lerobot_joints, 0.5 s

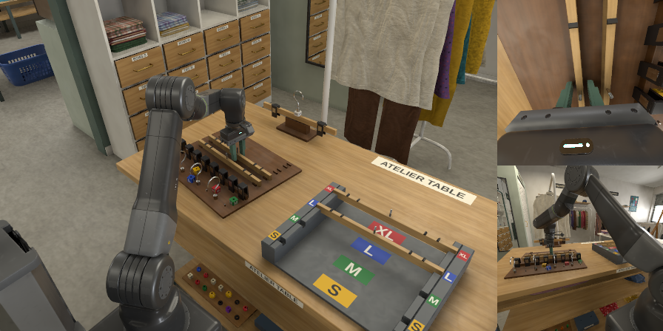R joints -28 54 56 0 71 -52, 656 244 27, 0 0 -100, -99 17 0, 28. Torso joints 343. Base. Camera -177 -564 834, 59 54 -59, 65 -76 -5
{"j1.pos": -28.1, "j2.pos": 53.5, "j3.pos": 55.9, "j4.pos": 0.0, "j5.pos": 70.5, "j6.pos": -52.1, "grip.pos": 25, "t1.pos": 342.8, "forward.pos": 0.0, "left.pos": 0.0, "turn_left.pos": 0.0}

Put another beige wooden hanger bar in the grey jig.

{"j1.pos": -28.1, "j2.pos": 53.5, "j3.pos": 55.9, "j4.pos": 0.0, "j5.pos": 70.5, "j6.pos": -52.1, "grip.pos": 0, "t1.pos": 342.8, "forward.pos": 0.0, "left.pos": 0.0, "turn_left.pos": 0.0}
